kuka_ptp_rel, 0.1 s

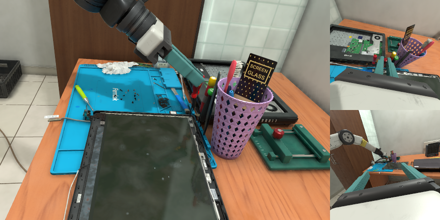R joints 19 40 1 123 86 77 14, 562 -25 256, 30 95 -7, 95 -30 1, 110. L joints 29 66 -18 56 77 4 -66, 803 688 114, 63 49 -60, 63 -78 2, 11. Camera 1042 243 343, -48 69 -54, 77 62 12

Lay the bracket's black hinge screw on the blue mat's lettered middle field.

L: PTP_REL {A1 2.37, A2 0.07, A3 2.64, A4 -1.09, A5 -3.10, A6 3.05, A7 -1.96}
L: GRIP(0.1)
